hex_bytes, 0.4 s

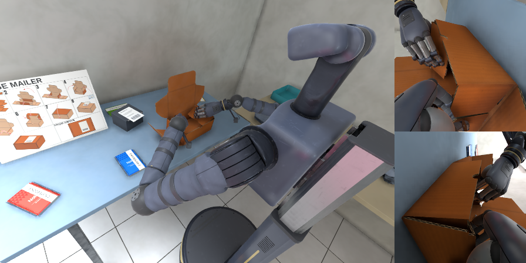R 115 642 885, -57 66 49, -70 -7 -71, 49, tips 15 21 124, 13 88 124, 1 81 124, -13 72 122, -27 74 109. L -27 650 750, -50 75 44, -66 1 -75, 0, tips 14 -40 124, 21 -51 125, 3 -53 125, -13 -53 122, -28 -50 109. Base. Camera 703, 10 65 75, 99 -15 0

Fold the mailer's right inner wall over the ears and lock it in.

8857FF885800800800A41800800800800800800800800800800800800800800800800800800800800800FFF800800800800800800800800800800800800800800800800800800
